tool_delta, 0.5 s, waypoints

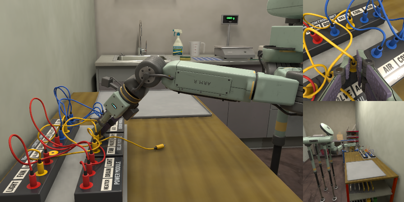R -153 284 733, -63 73 28, 42 0 91, 12. Base. Camera 357, 0 27 96, 100 0 0

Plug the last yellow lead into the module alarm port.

R500499501500496500510 B500500500
